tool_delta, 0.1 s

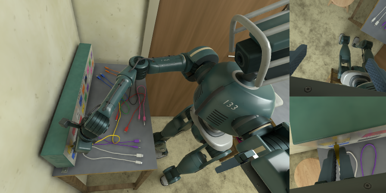R -187 605 212, -47 88 -4, -10 -1 100, 8. L 230 295 15, 0 100 0, -34 0 94, 110. Base. Camera 740, 12 76 63, 99 -15 0

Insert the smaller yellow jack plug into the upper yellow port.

R511500506500501500492 L501500500 B500500500
